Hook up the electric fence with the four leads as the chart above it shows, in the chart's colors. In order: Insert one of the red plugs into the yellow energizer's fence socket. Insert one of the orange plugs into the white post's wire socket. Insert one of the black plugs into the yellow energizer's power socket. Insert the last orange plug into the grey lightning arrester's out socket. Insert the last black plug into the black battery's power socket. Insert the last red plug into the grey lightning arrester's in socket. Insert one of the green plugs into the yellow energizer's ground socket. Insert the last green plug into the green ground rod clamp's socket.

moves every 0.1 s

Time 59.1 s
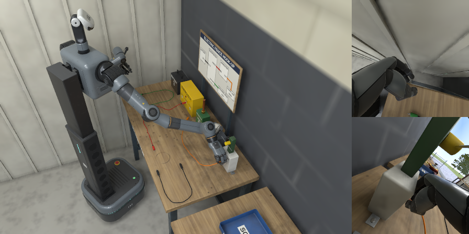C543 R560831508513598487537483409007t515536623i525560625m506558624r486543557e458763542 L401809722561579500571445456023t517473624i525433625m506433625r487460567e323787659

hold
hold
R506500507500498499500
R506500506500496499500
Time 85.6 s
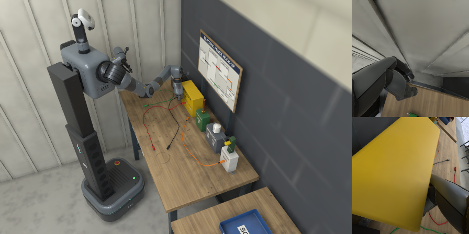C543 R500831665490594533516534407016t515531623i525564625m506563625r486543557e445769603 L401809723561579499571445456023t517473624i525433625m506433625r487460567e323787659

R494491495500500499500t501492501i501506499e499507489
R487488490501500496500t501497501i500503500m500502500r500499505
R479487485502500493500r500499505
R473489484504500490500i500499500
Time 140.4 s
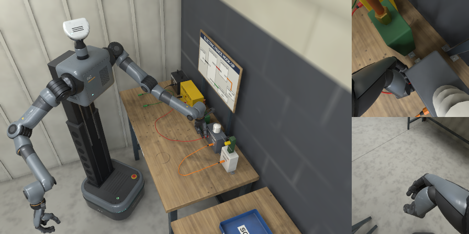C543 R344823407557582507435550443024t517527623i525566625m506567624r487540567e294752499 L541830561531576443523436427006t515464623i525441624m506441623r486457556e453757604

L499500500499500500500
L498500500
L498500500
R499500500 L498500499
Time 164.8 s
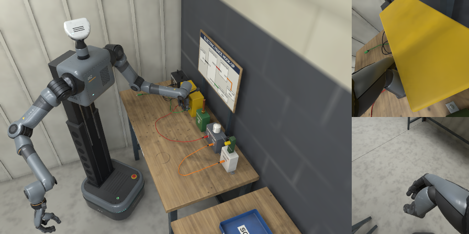C543 R345823407557582507435550443024t517527623i525566625m506567624r487540567e294752499 L513831630517594469540465416009t517467624i525441626m506442625r487460564e427783643

hold
hold
L500502499
L500503499
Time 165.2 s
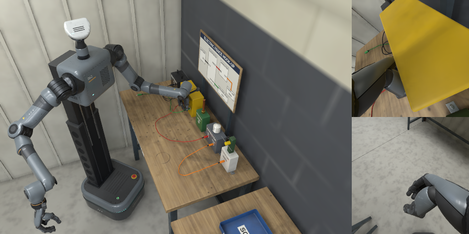C543 R345823407557582507435550443024t517527623i525566625m506567624r487540567e294752499 L513831630517594469540465416009t517467624i525441626m506442625r487460564e427783643

L500504498
L500504498
L500502499
L501499500
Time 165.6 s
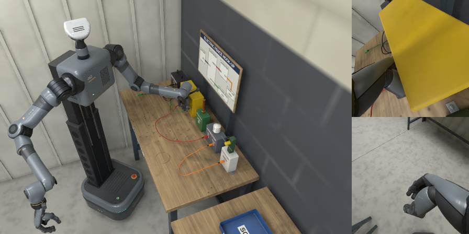C543 R345823407557582507435550443024t517527623i525566625m506567624r487540567e294752499 L513831630517594469540465416009t517467624i525441626m506442625r487460564e427783643

L501498501
hold
hold
hold
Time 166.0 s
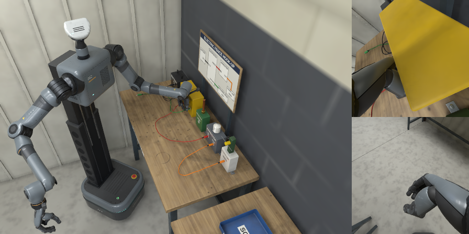C543 R345823407557582507435550443024t517527623i525566625m506567624r487540567e294752499 L513831630517594469540465416009t517467624i525441626m506442625r487460564e427783643

Lt503485495i499509497m500504498
Lt505472489i499516494m500510495r500500499
Lt505472488i499516493r500499498
Lt505472488i499518493m500511495
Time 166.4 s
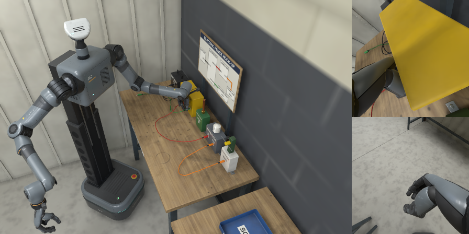C543 R345823407557582507435550443024t517527623i525566625m506567624r487540567e294752499 L513831630517594469540465415006t517464623i525441626m506442624r487459562e427783643

Lt505472487i498519492m500512494r500499498
Lt506471487r500500498
Lt506470486i498520492
hold
Lt506468485i498521491m500513494r500500499
L503499501
L505499501t507467483i498522490m500514493
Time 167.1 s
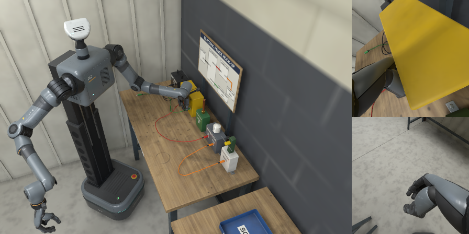C543 R345823407557582507435550443024t517527623i525566625m506567624r487540567e294752499 L513831630516594469540465415006t517464623i525441626m506442624r487459560e427782643

L507499502500500499500
L510499503t508465482i498523490
L512499503500500498500
L513499503t506465482m500518490r500499499
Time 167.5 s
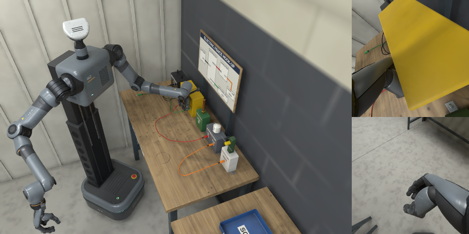C543 R344823407557582507435550443024t517527623i525566625m506567624r487540567e294752499 L513831630516594469540465415005t516464623i525441626m506442624r487459560e428782642

L513499503t506465481i498524489
hold
Lt507463480i498525488m500519489
hold
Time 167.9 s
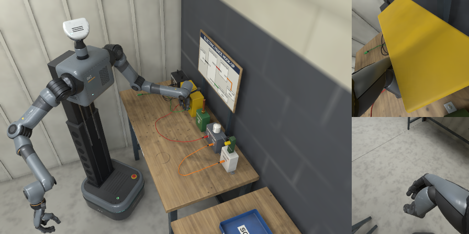C543 R344823407557582507435550443024t517527623i525566625m506567624r487540567e294752499 L514830630516594469540465415005t515463623i525441626m506442624r487458559e429782642

Lt507462479i498526488m500520489r500500499
R502499501 L511500501501500498500t508461478
L512500501t508460477i498527487m500520488
hold
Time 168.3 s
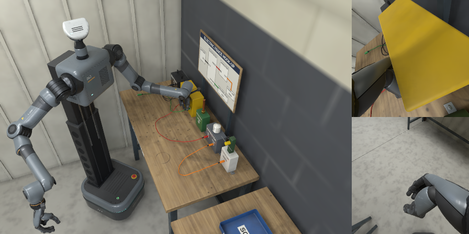C543 R344823407557582507435550443024t517527623i525566625m506567624r487540567e294752499 L514830630516594470540465415005t515463623i525441626m506442624r487458558e429781642

L511500501t509459475i498528486m500521487
L506500501
L501500500499500499500t509458474i498529486m500522487r500500499
L500500500
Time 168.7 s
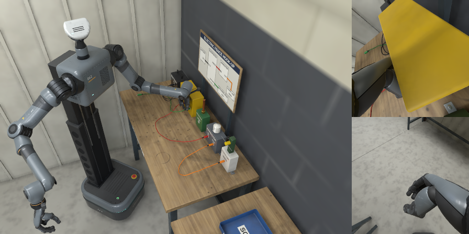C543 R345823407557582507435550443024t517527623i525566625m506567624r487540567e294752499 L514830630517594469541465416005t515463622i525441626m506443624r487458557e428782642

R502500500 L499500499t509456472i498530485m500523486
L498500499
hold
hold
L500500499t504475489i499516494m500512494
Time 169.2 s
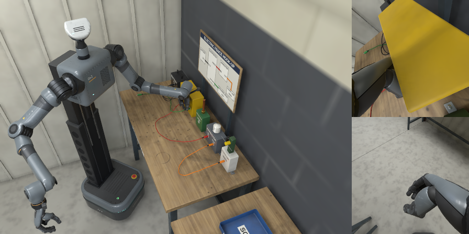C543 R345823407556582507435550443024t517527623i525566625m506567624r487540567e294752499 L514830630517593469540464416005t515463622i525441626m506443624r487458557e428782642

Lt501500500i500501500m500501500
L500500499t500501500i500499500m500499500
Lt500501500i500499500m500499500
L499500499t499501499i500498499m500498499
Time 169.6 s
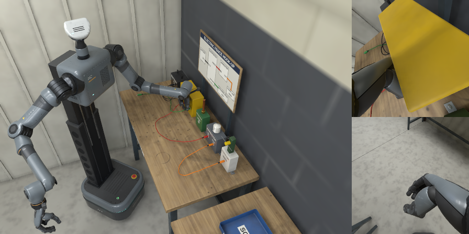C543 R345823407557582507435550443024t517527623i525566625m506567624r487540567e294752499 L514830630517593469540464416010t516466623i525439626m506440625r487458557e428782642

Lt499502499i500498499m500498499
L496496500t500508500i501492499m500491500r500501504e498500504
L492491500t501507501i501493499r500502506
L483488498502500497500i500496499m500495500r500502506
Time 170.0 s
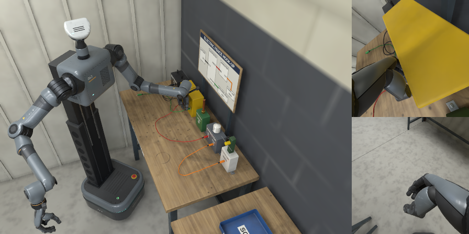C543 R345823407556582507435550443024t517527623i525566625m506567624r487540567e294752499 L511828630518593469540464416024t516472623i525432625m506432624r487459561e426783644

L475487495503500493500m500500501r500501506
L470488492504500490500i500502500m500501500
L469490490504500488500m500501500
L472493491504500489500
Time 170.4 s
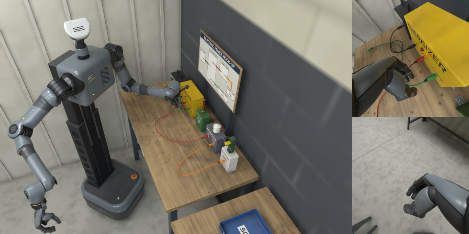C543 R345823407557582507435550443024t517527623i525566625m506567624r487540567e294752499 L499823627533591475534464413024t516474623i525433625m506433624r487460566e411787646

L478495493503500491500r500500501
L488497495502501495500
hold
hold
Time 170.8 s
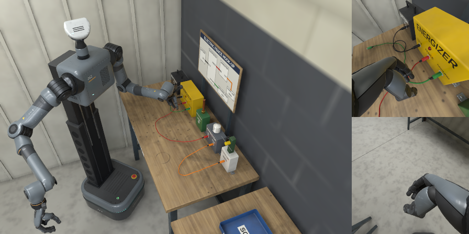C543 R345823407557582507435550443024t517527623i525566625m506567624r487540567e294752499 L495821626539589477531464412023t516474623i525434625m506433624r487460567e403788647

hold
hold
hold
L499499504502503500500e500498509
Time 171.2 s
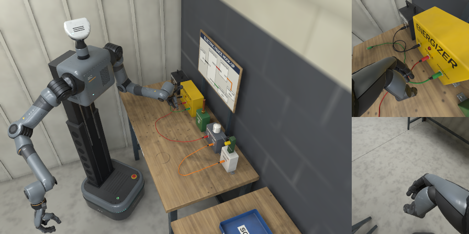C543 R345823407557582507435550443024t517527623i525566625m506567624r487540567e294752499 L495821626538589477531464412023t516474623i525434625m506433624r487460567e403788647

L498498508505508499500
L497497512507512499500
L496496515509515499500
L495496515509517498500
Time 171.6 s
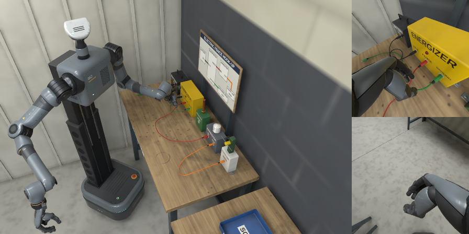C543 R345823407557582507435550443024t517527623i525566625m506567624r487540567e294752499 L494820631536591480513474404023t516474623i525434625m506433624r487460567e401786655

L495495515509517498500
L495496515509517498500
L496496516509516498500e491487530
L496496515510516498500e492485531
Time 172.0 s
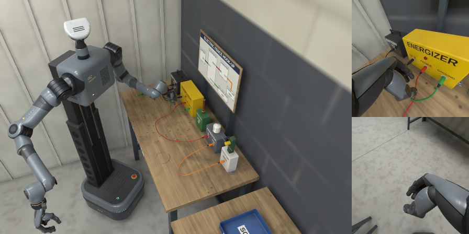C543 R345823407557582507435550443024t517527623i525566625m506567624r487540567e294752499 L492818638534593484488488401023t516474623i525434625m506433624r487460567e397781668

L495495515510517498500
L495496515509517499500
L495496515509516499500
L494496515509516499500
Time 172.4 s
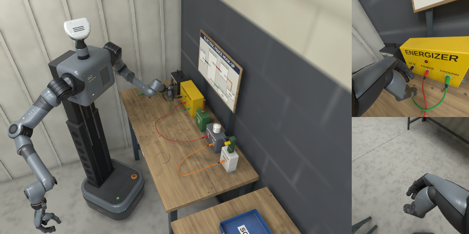C543 R345823407557582507435550443024t517527623i525566625m506567624r487540567e294752499 L489817645533594490464503407023t516474623i525434625m506433624r487460567e393774679

L493497514509517499500
L492499514508517500500e489473527
L491500514508517500500
L490500514508517500500
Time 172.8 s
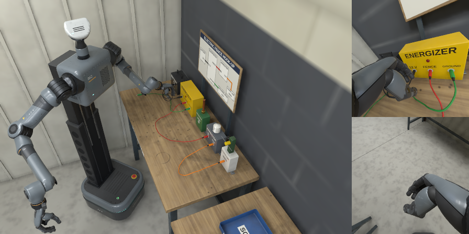C543 R345823407557582507435550443024t517527623i525566625m506567624r487540567e294752499 L486816651531595494441514420023t516474623i525434625m506433624r487460567e388763691

L490500513508517501500
L490500513508517501500
L490500513508517501500e493467519
L490500513509517501500
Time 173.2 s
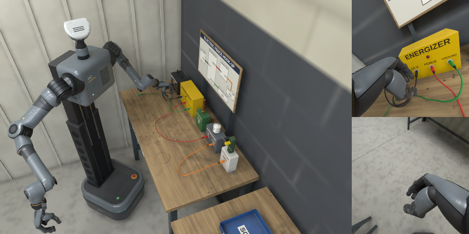C543 R345823407557582507435550443024t517527623i525566625m506567624r487540567e294752499 L482816657529596498423522440023t516474623i525434625m506433624r487460567e384750699

L490500513509517501500
L490500514508517501500
L489500513508517501500
L489500513508517501500e496469509
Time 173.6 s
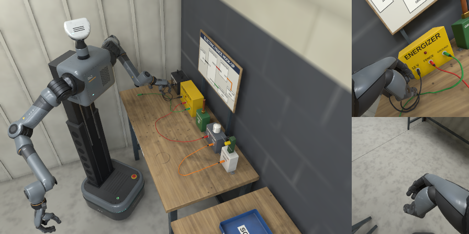C543 R345823407557582507435550443024t517527623i525566625m506567624r487540567e294752499 L477816663528596504410527465023t516474623i525434625m506433624r487460567e381737704

L489500513507518502500e497469507
L488500512507517502500e495472505
L488501511507516503500e473494495
L487501511507517503500e444522478
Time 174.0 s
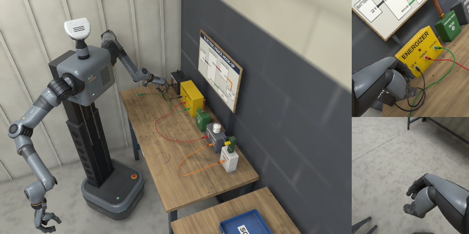C543 R345823407556582507435550443024t517527623i525566625m506567624r487540567e294752499 L472816668525596508404526493023t516474623i525434625m506433624r487460567e376727705

L486499512507517503500e435534465
L487498511507516502500e447531463
L489498509507515502500e463523468
L491500510507515502500e473517473
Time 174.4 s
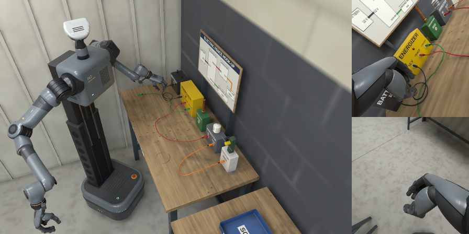C543 R345823407557582507435550443024t517527623i525566625m506567624r487540567e294752499 L466816673524596512404522517023t516474623i525434625m506433624r487460567e353739691

L491501511507515503500e479513477
L489501511507515503500e484510480
L487501510507516503500e488508483
L486501510508517504500e491506487
